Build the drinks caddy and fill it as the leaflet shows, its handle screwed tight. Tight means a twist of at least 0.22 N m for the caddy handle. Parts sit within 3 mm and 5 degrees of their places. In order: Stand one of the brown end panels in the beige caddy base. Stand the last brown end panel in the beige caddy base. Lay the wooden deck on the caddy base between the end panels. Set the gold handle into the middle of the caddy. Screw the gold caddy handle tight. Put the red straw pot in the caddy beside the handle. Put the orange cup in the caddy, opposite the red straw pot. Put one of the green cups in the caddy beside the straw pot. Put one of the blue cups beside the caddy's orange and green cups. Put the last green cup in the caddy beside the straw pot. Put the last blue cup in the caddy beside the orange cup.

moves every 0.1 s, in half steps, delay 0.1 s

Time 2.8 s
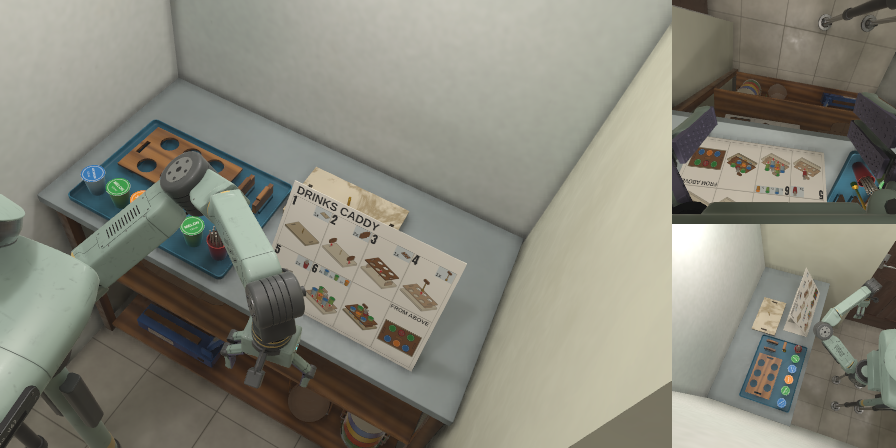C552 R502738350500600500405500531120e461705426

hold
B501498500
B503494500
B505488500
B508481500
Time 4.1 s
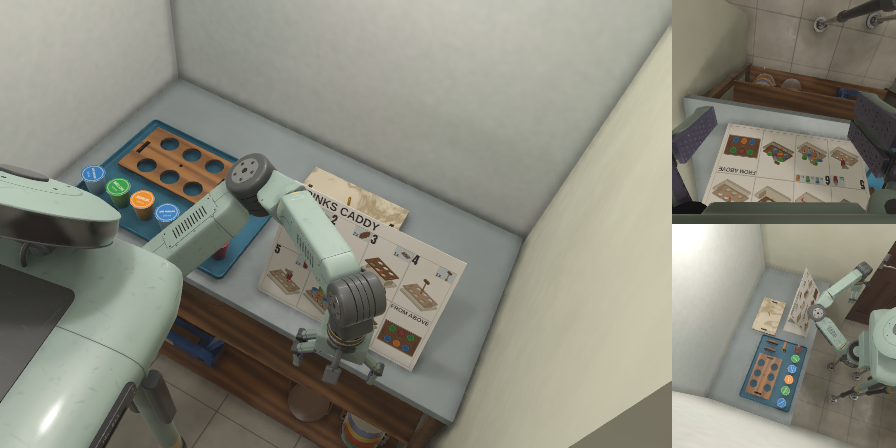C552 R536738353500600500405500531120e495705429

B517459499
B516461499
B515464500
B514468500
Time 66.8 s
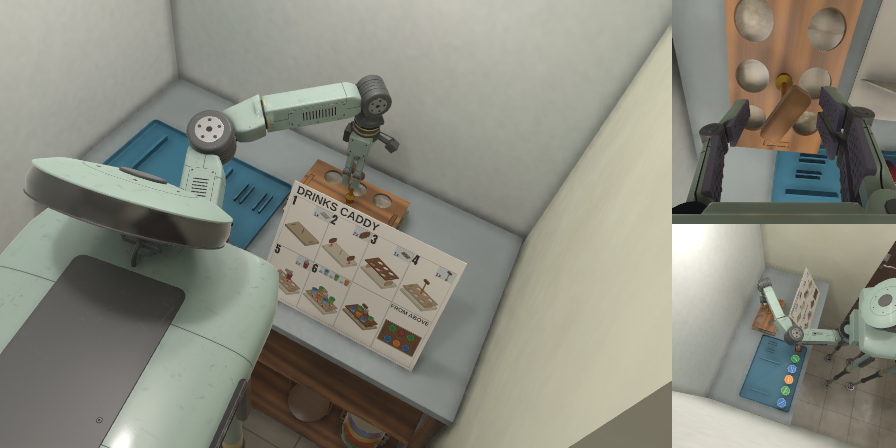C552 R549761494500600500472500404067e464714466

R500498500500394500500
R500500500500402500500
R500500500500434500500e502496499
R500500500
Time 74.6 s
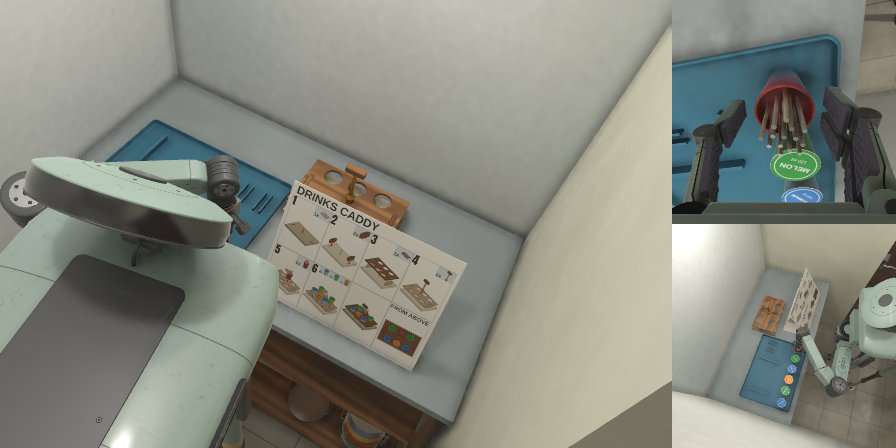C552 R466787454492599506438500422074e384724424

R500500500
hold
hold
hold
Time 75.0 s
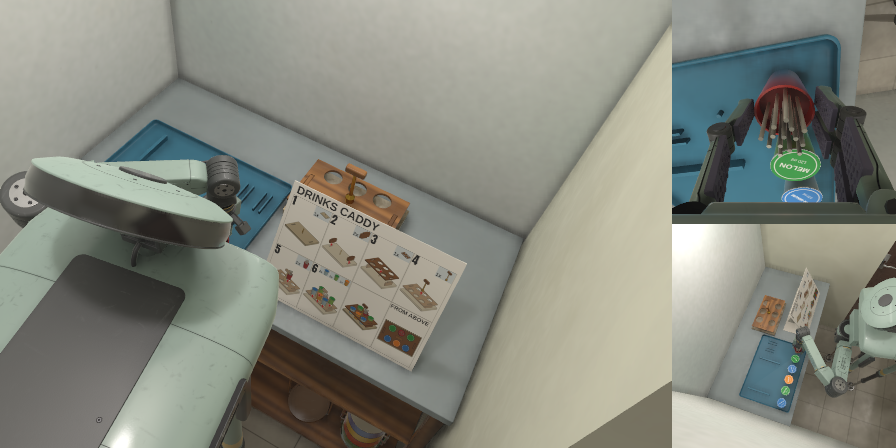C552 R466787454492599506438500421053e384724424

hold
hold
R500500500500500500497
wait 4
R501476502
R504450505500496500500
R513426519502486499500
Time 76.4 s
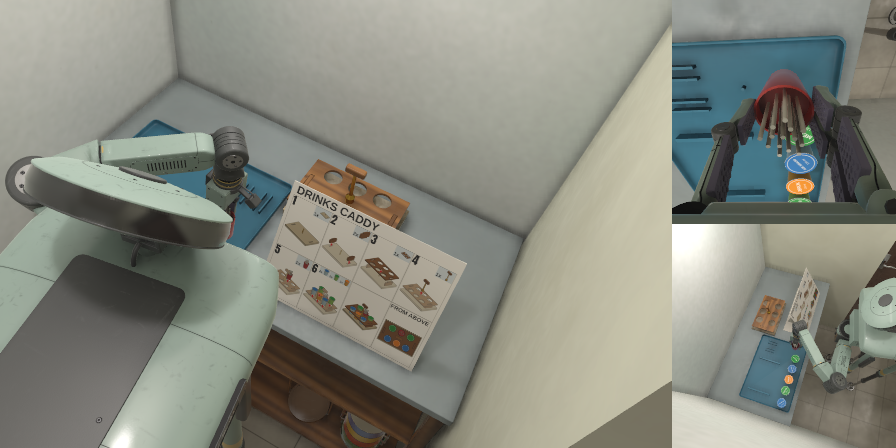C552 R472767462491599505455500411053e394711430

R551458569500460500500e563486565
R556464572500460500500e568484561
R561468572502460499500
R562472570503462501500e574490555
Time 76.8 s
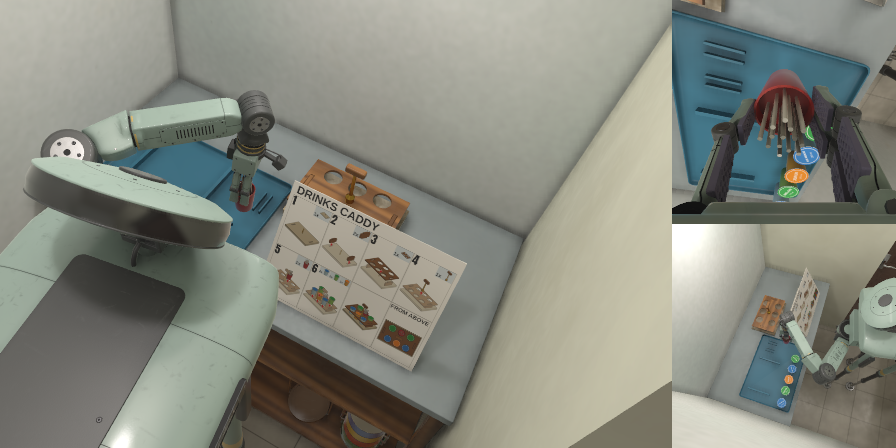C552 R482759475490599501480499402053e404708441

R564476569503462501500e573508559
R566482570502462499500e578504554
R570484569502460499500
R573488566502460499500
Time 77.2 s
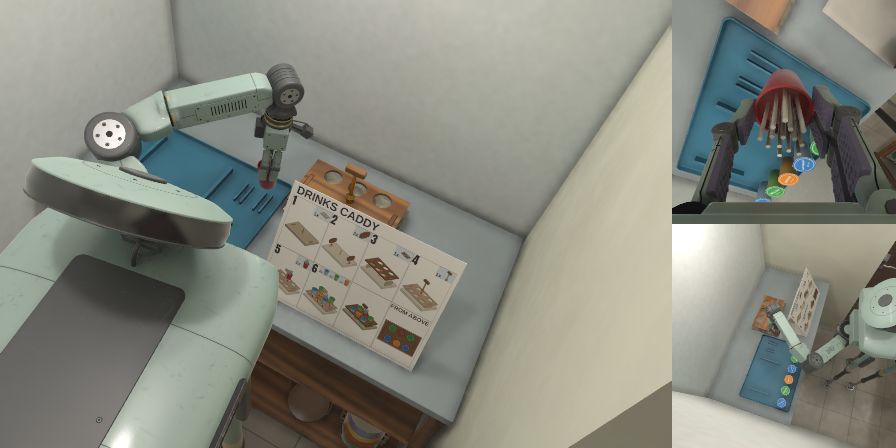C552 R495754490489599498508499400053e421707453

R575492563502462499500
R576496563502462499500
R581498559504460501500
R583504552504460501500
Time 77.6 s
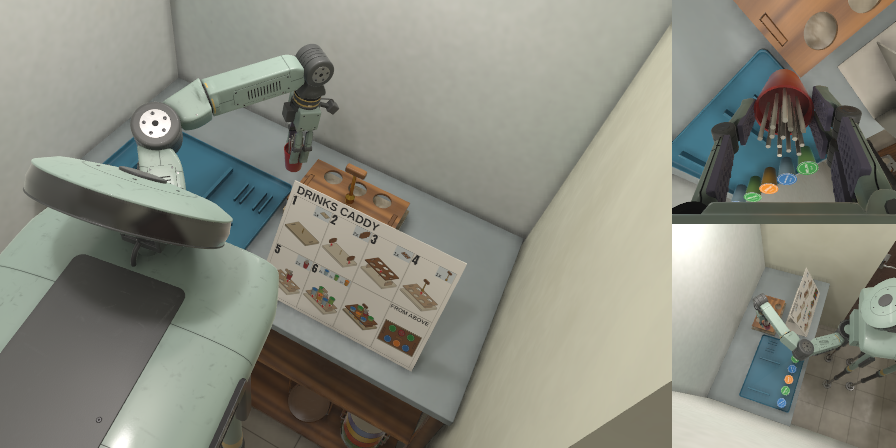C552 R513752505490599494540499408053e447706462

R586510547502460499500
R587518538502462499500
R590524528502462499500
R594532514502460499500
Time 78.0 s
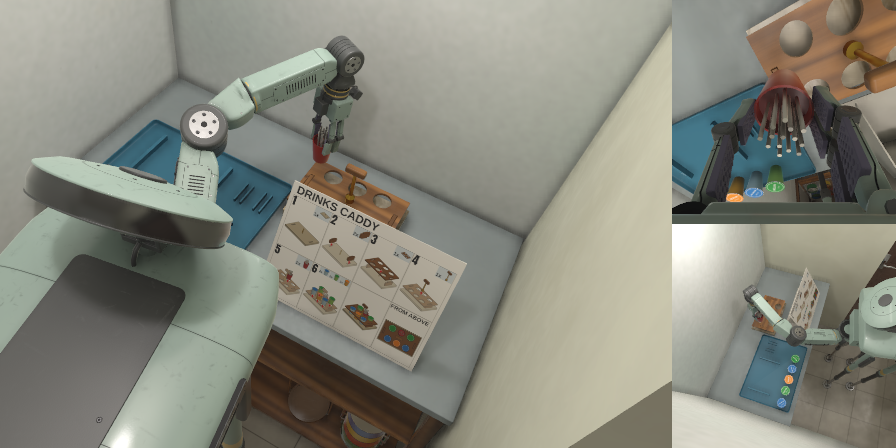C552 R531754514492599492565499424053e469711465

R591540500502460499500
R581546483503462501500
R570550470503466501500
R549544464502476499500
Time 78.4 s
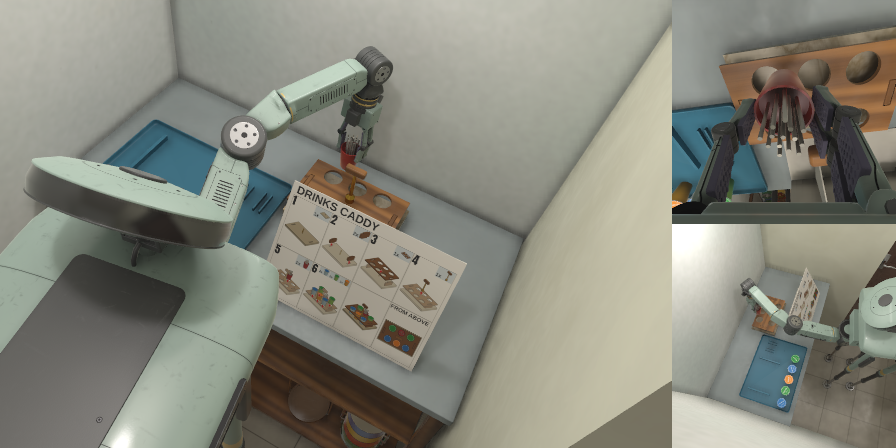C552 R548761513494599491582500443053e482715464

R529534469501488497500
R511516483
R504504494
R500500500500500500500
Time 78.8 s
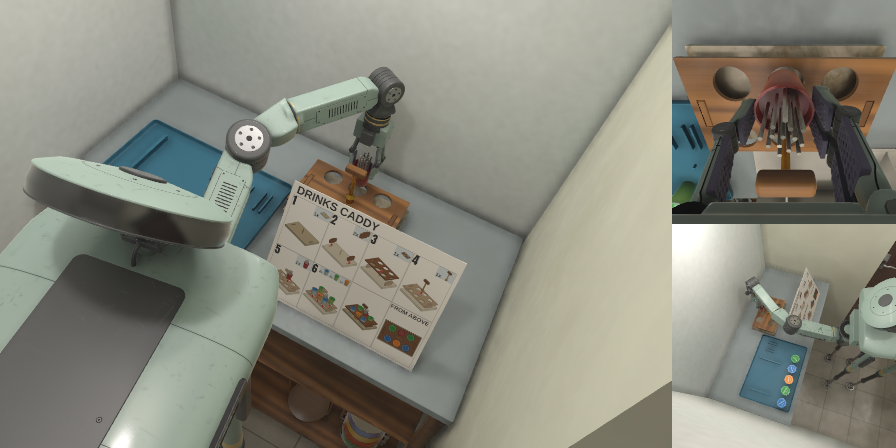C552 R555768507495599491588500452053e483717465

hold
R497504499
R497520492
R495540487
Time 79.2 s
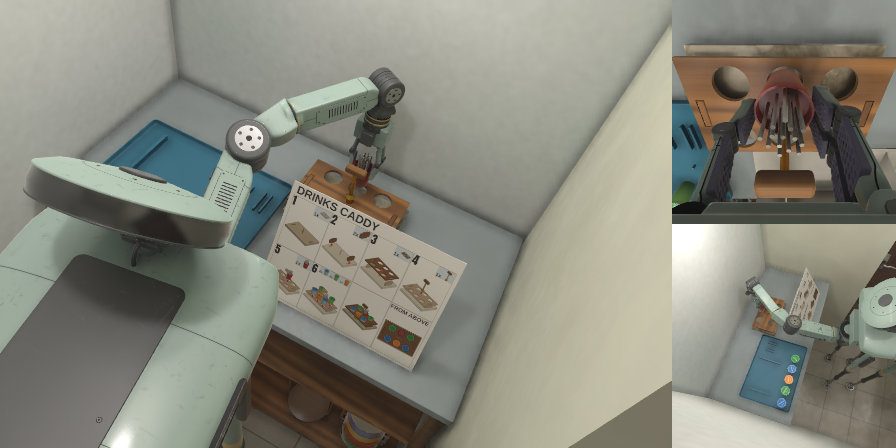C552 R555768507495599491588500452053e482717465

R495556491
R497558497
R500550500
R500534500
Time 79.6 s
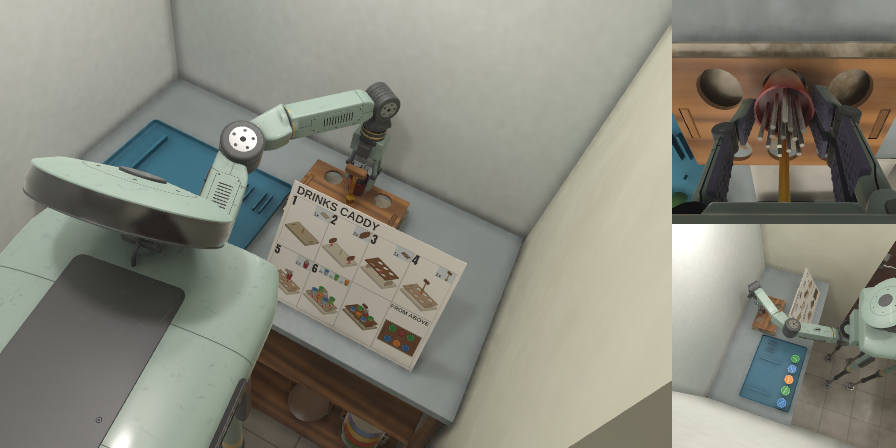C552 R554779506495599491588500452053e479721467

R500520500
hold
hold
R500502500500500500514
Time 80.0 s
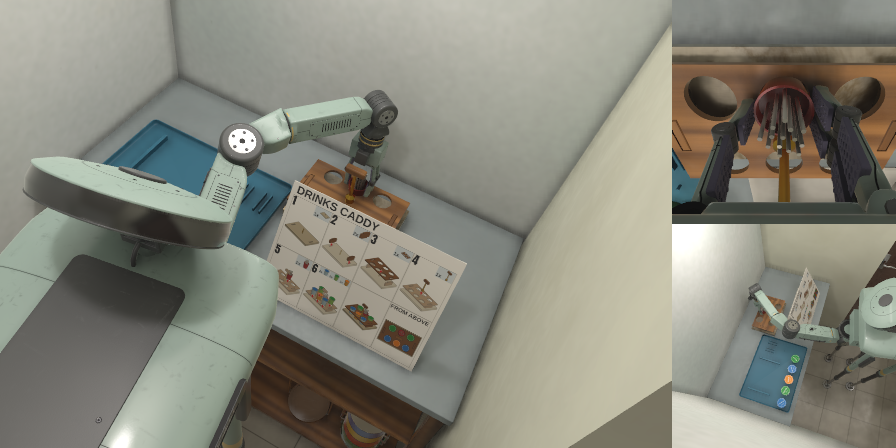C552 R554783505495599491588500452053e478723468

hold
hold
hold
hold
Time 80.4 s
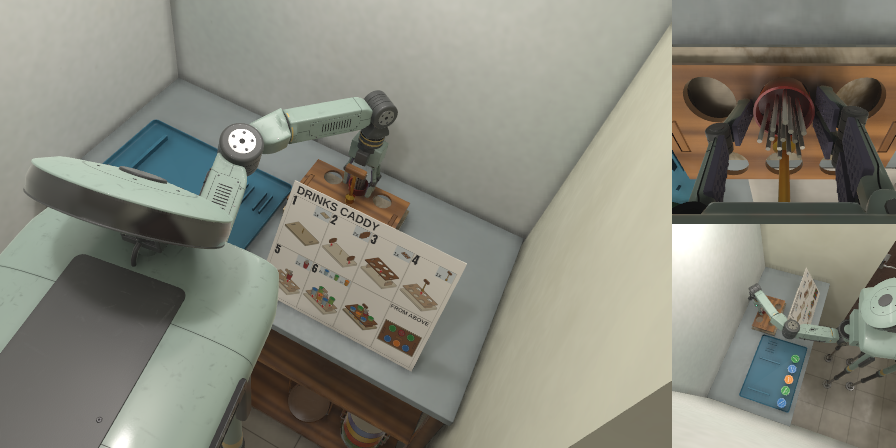C552 R554784505495599491588500452067e478723468

hold
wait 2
R500478500
R500454500
R500436500
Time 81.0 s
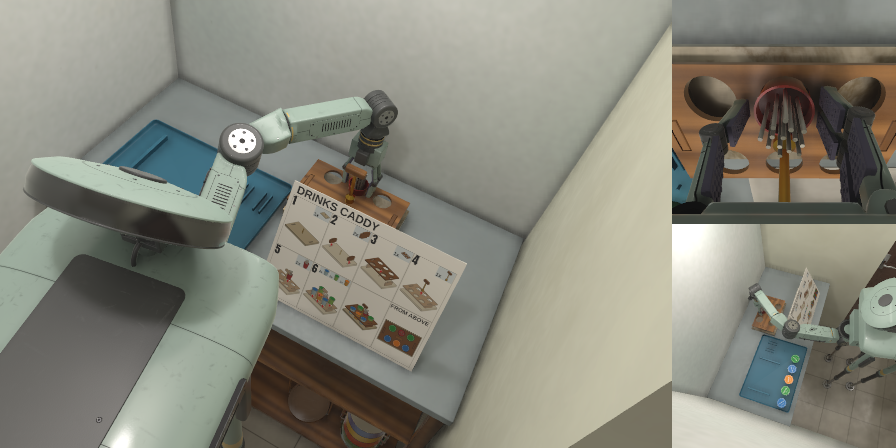C552 R554781506495599491588500452067e479721467

R499430503
R495416510
R484404516500500500512
R462408524
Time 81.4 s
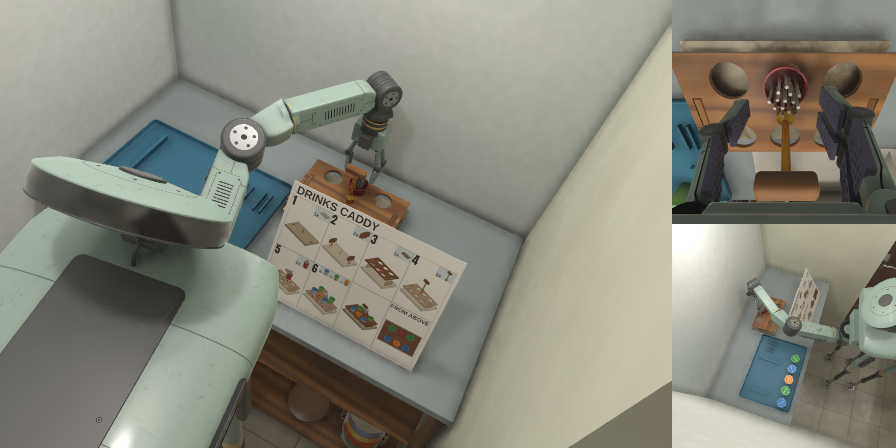C552 R554767506495599491588500452067e480716465

R437426526
R409454523500502500500
R394478513500508500500
R387494505500518500500
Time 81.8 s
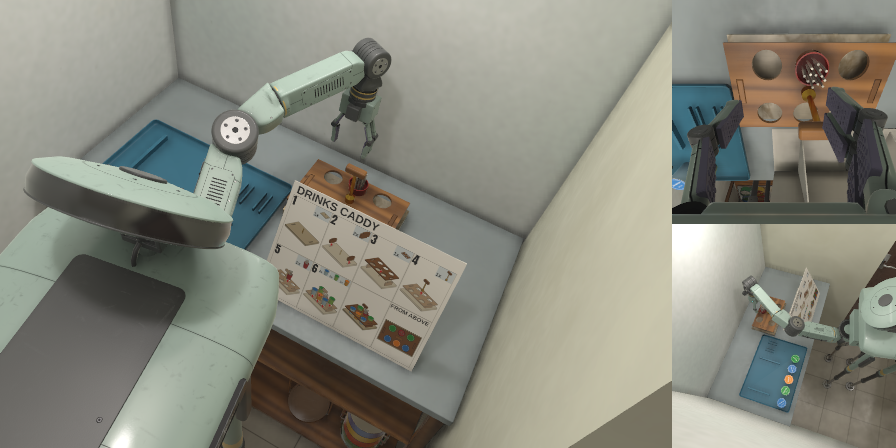C552 R541751511495600491588500452079e473709464

R386504495502530499500
R388512488502534499500
R387514484502536499500
R390516481500536500500
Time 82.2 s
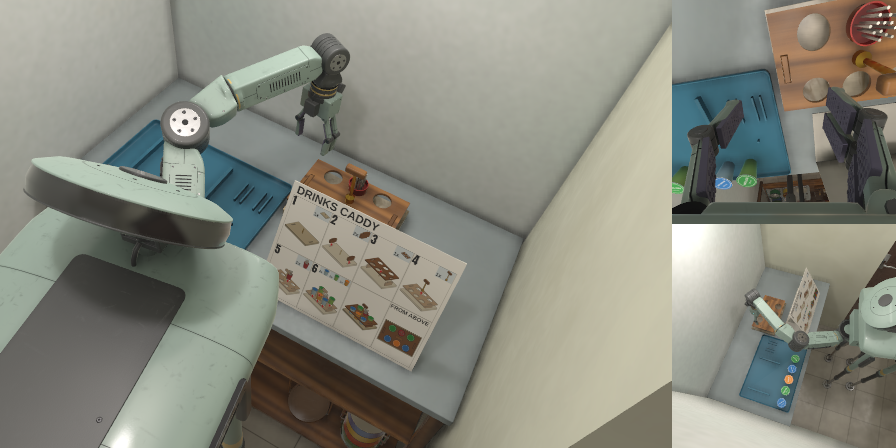C552 R515752510495600494575500434079e443706461

R389520479499538498500
R390522476501538497500
R390522474501538497500
R391522472499538498500
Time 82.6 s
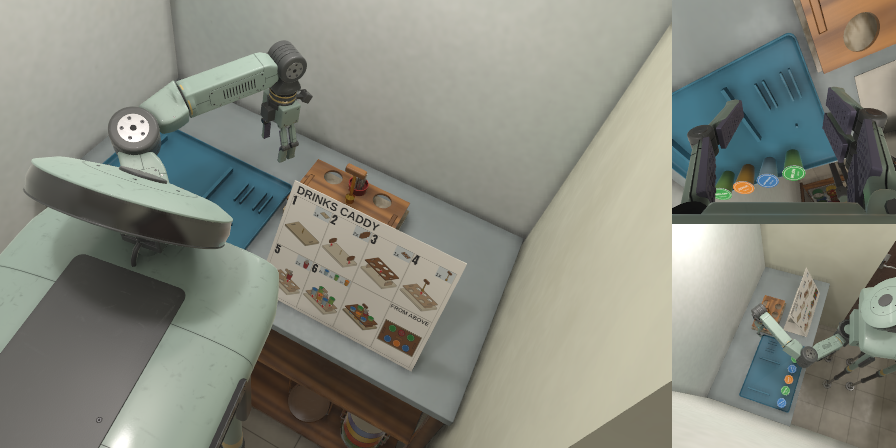C552 R494755506495600497557500418079e425708455

R393522471499536498500
R395522471499536498500
R392524467499538498500
R394524469499536498500
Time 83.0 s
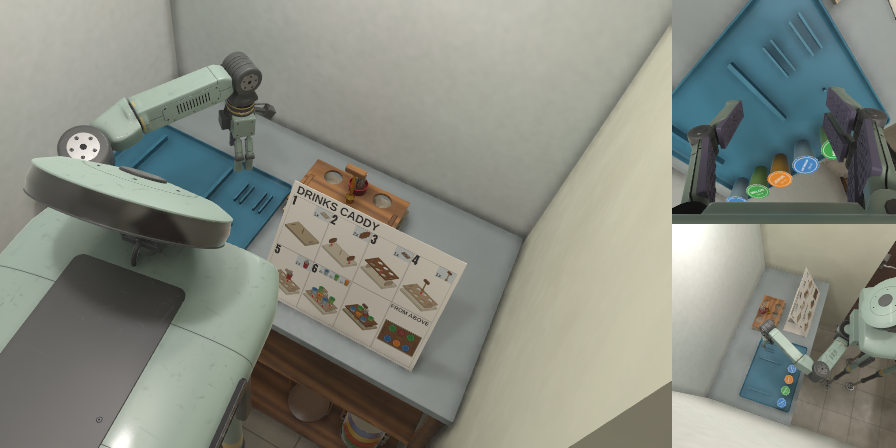C552 R471760500496600499532500405079e404713444

R396526468499536498500
R397526466499536498500
R394526462499536498500e439534420
R397526464499534498500e450506411
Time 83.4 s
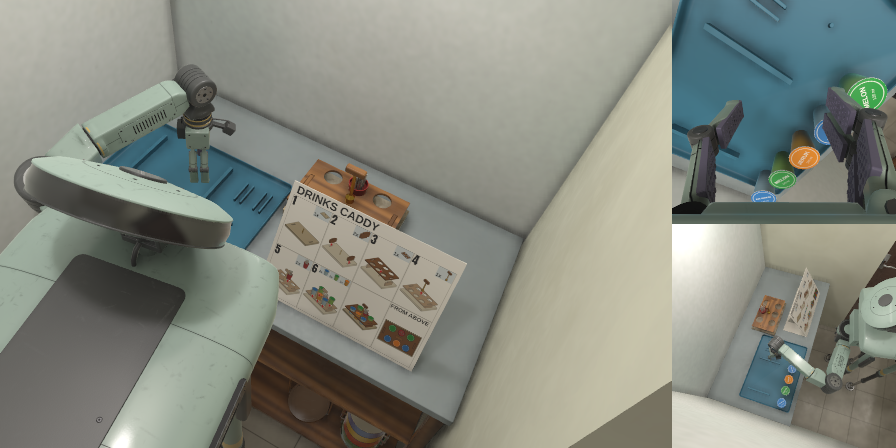C552 R448765493498600500506501400079e388721428

R397528464497530499500e456506409
R401526464497516499500e464518421
R409528468e469526428
R428526474
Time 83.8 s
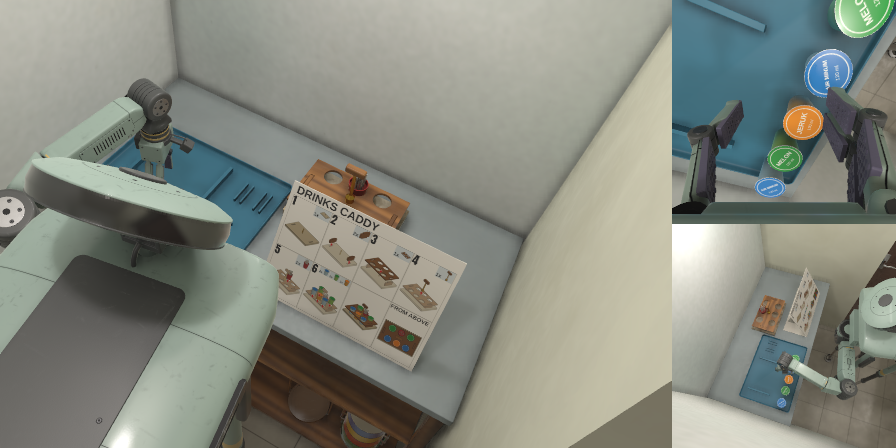C552 R427771485500600500486500401079e378725410

R452520483
R477512493
R493504498501500502500
R500500500
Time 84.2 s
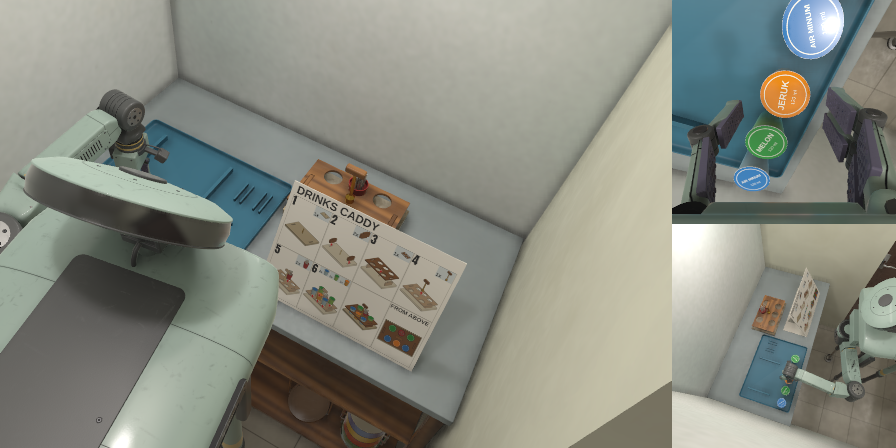C552 R415775481500600500486500401079e375728401

hold
R500502500
R502514499
R502528499
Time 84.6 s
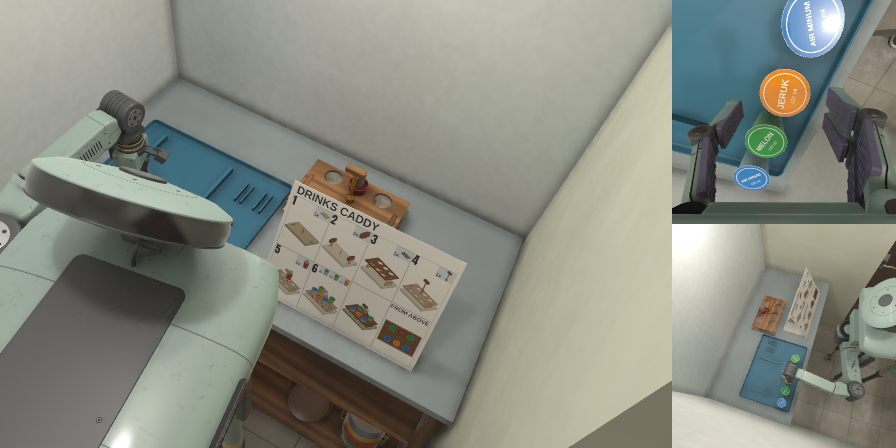C552 R415776481500600500486500401079e375729401

R502538499
R500542500
R500536500
R500526500
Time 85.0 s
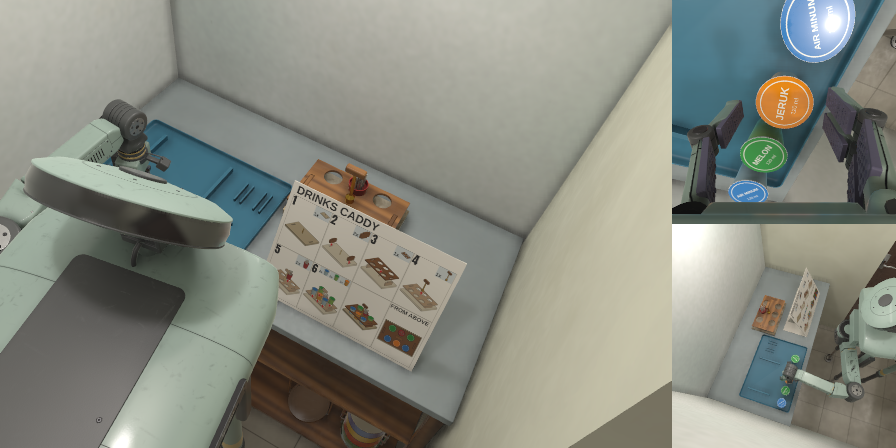C552 R416783481500600500486500401079e374732401

R500514500
hold
hold
R502500499500500500477
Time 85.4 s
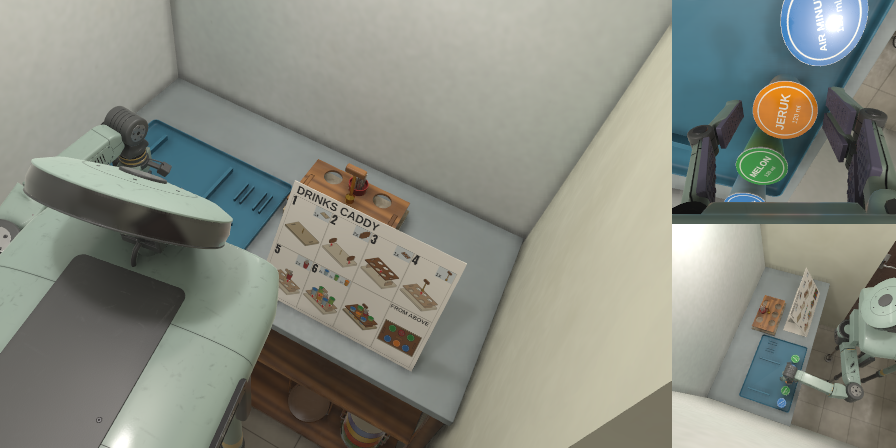C552 R416786481500600500486500401079e374734401

hold
R500500500
hold
hold
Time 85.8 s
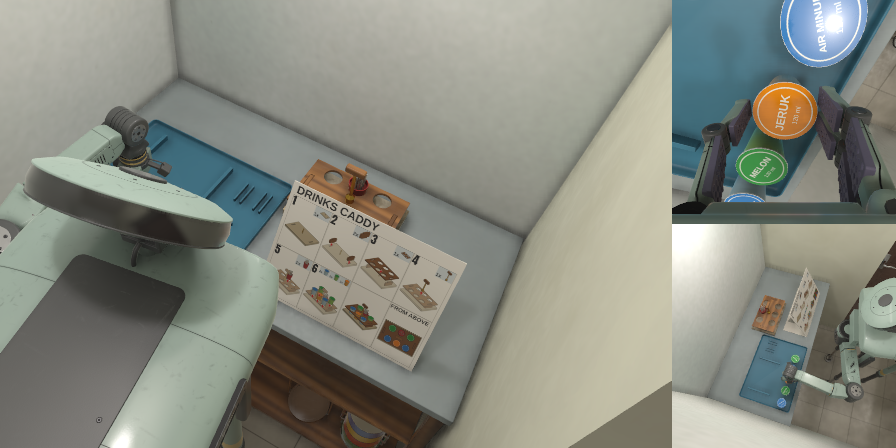C552 R416786481500600500486500401060e374734401

hold
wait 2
R500478500
R500450500
R505422502500494500500
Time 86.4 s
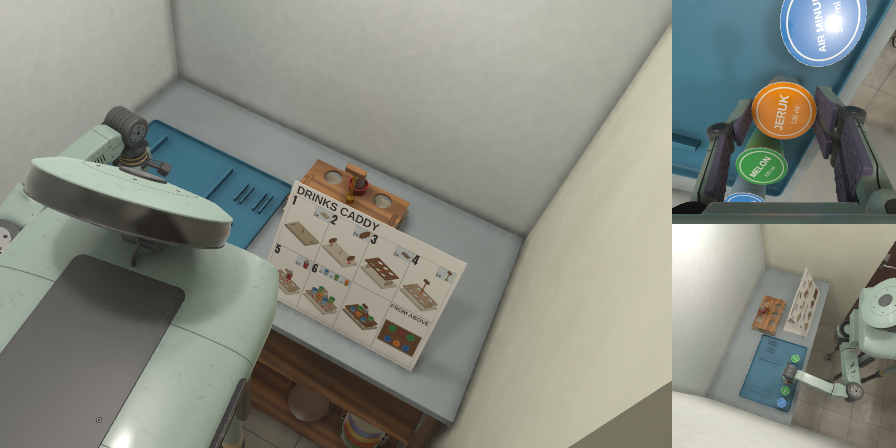C552 R416785481500600500486500401058e374733401

R513408508500488500500
R535410515500480500500
R560420520500472500500
R585444519500468500500
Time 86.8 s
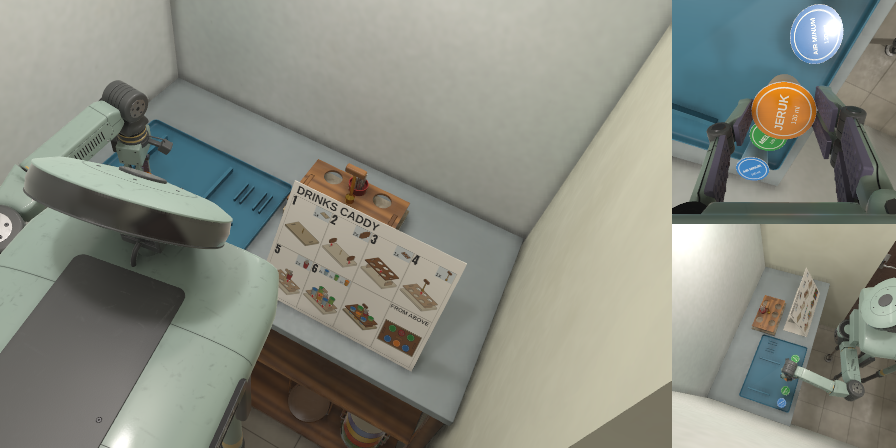C552 R419767482500600500494500400058e377723404

R596466516500470500500
R606480512500470500500
R607488510499468498500
R610494507499468498500
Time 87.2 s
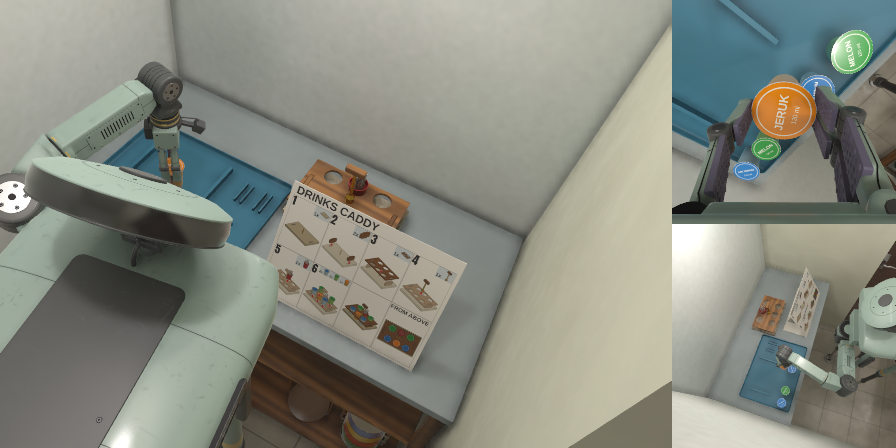C552 R439758486499600500517500401058e384713416

R609496505500468500500e542490566
R606500502500468500500e544498565
R608502501502468499500e549502568
R609502498502468499500e553506568
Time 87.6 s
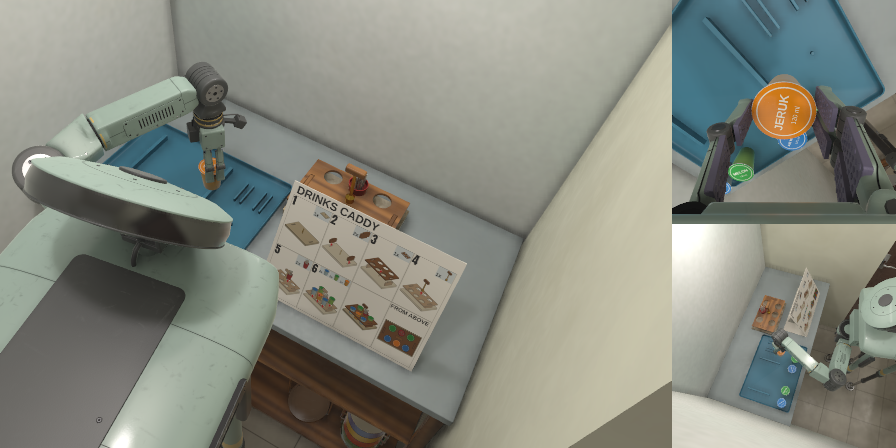C552 R465758487499600500542500409058e397709433

R609502498501468497500e559502567
R609504496499468498500e563508567
R610504494499468498500e570502563
R609508492500468500500e574498555
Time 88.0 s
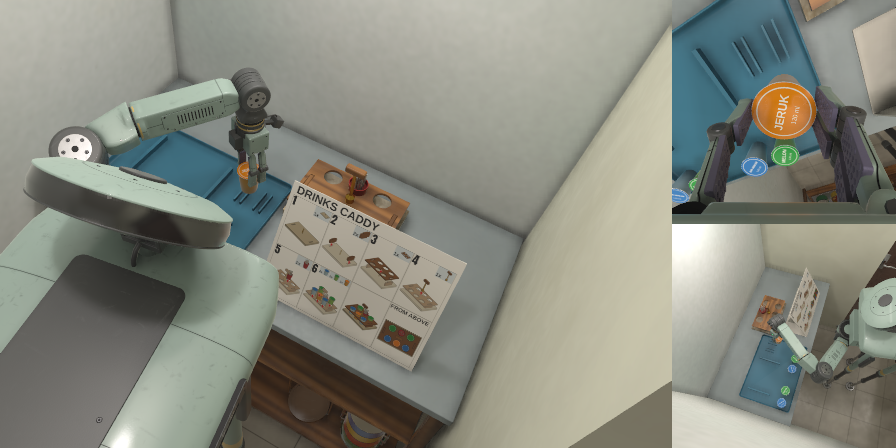C552 R488758486500600500562500421058e411710447

R609508490502468499500e579510557
R609510490502468499500e581510552
R607512491501468497500
R607512486499470498500
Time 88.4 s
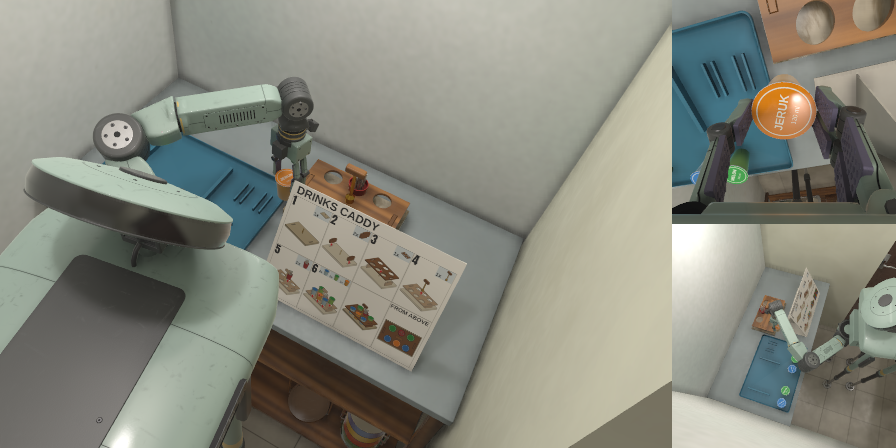C552 R508760485499600500577501436058e424711456

R607514486500472500500e592518540
R600518489502482499500e587530538
R590524492501492497500
R571522497
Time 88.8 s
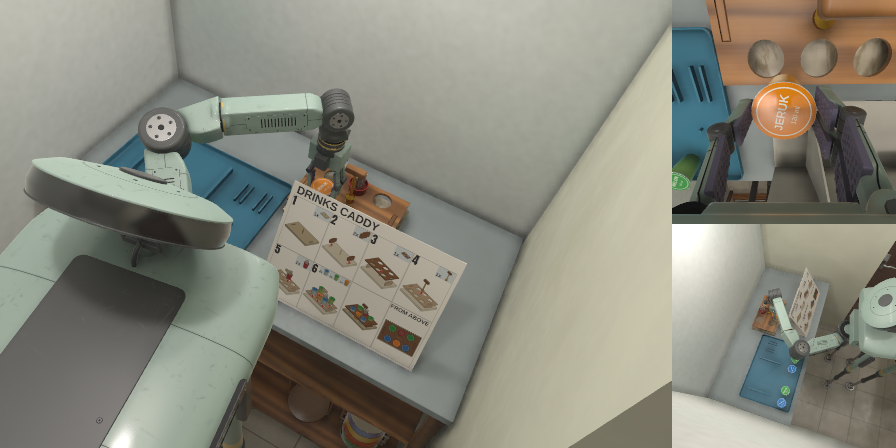C552 R530763482499600500588501452058e443713464

R547520501
R520512504
hold
hold
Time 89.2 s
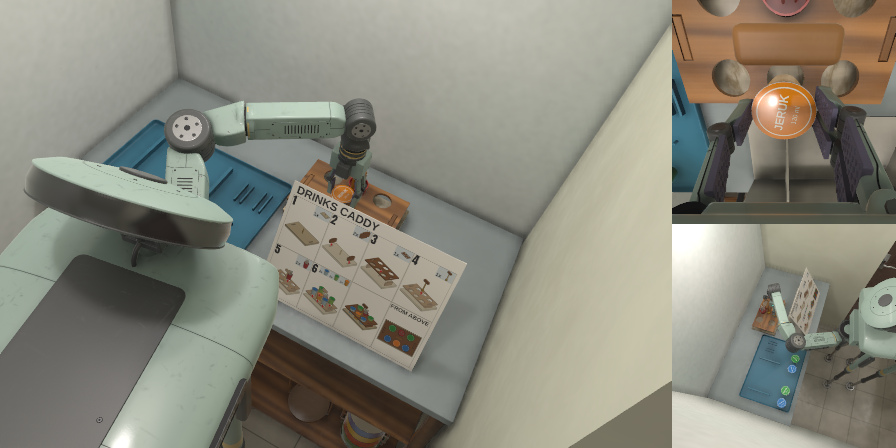C552 R542768482500600500588500453058e453715466

R500498500
R501502502
R506518506
R510536509
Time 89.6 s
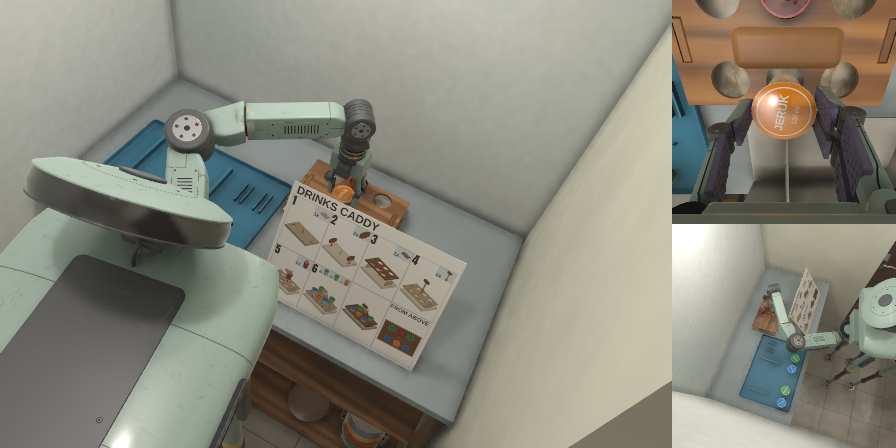C552 R542768482500600500588500453058e453715466

R507552508
R503558503
R500548500
R500534500
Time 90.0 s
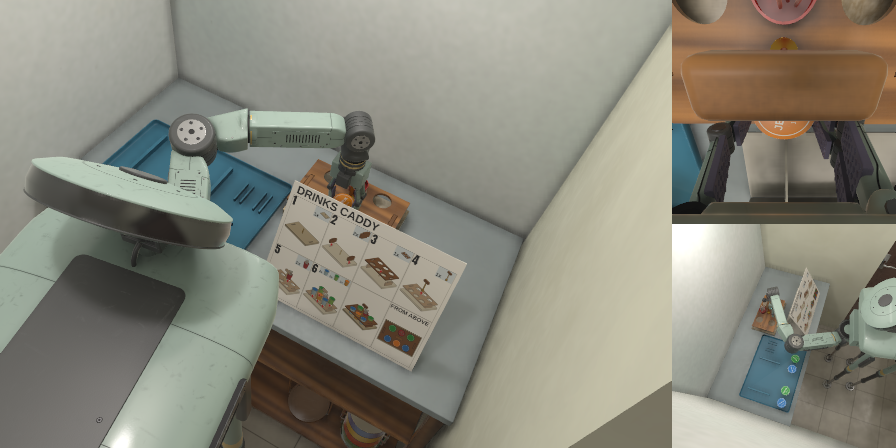C552 R543779484500600500588500452058e454720468

R500518500
hold
hold
R500500500500500500514
hold
